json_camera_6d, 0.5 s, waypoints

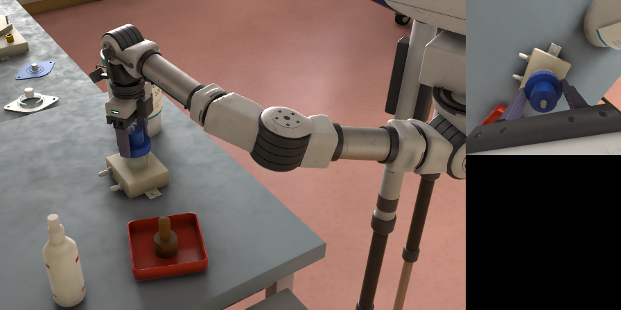R -208 -28 1321, 0 81 59, 36 -55 75, 67. Camera 845, 0 -81 -59
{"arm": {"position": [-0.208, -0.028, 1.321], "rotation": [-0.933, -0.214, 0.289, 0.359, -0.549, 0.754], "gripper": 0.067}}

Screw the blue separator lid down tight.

{"arm": {"position": [-0.207, -0.028, 1.320], "rotation": [-0.920, -0.233, 0.315, 0.392, -0.542, 0.744], "gripper": 0.082}}
